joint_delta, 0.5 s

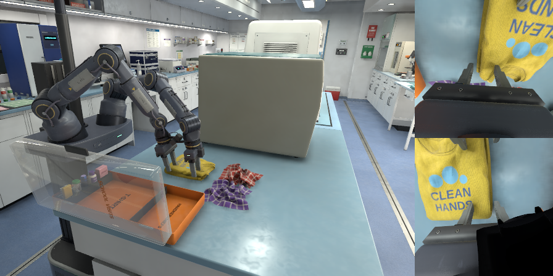R joints -28 63 -11 92 -24 21 45, 516 4 40, 21 9 -97, 0 -100 -9, 47. L joints -18 82 0 43 -29 61 -142, 643 1 41, 9 8 -99, -8 99 8, 48. Torso joints 596. Base. Camera 1073 -946 579, -35 87 -34, 93 38 2

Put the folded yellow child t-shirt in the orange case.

R504527495489499483502500 L506522499486498490499500 B500500500
